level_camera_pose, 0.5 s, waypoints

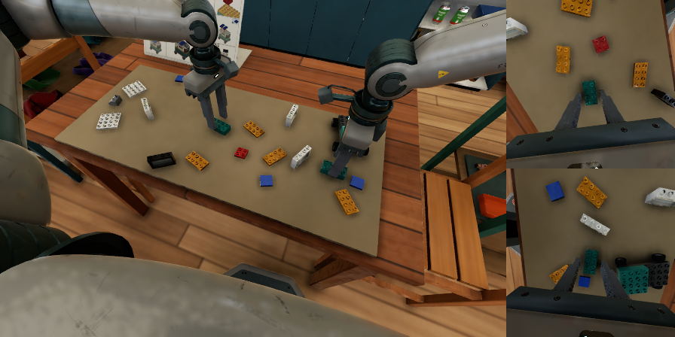R 216 460 315, 0 100 1, 42 0 91, 50. L -106 462 475, 1 100 0, -56 0 -83, 43. Base. Camera 514, 0 84 54, 100 0 0
R554615329500600501542500591050 L473615369501600500444500417043 B500500500

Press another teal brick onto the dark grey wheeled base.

R554619329500600501541499591050 L474615369
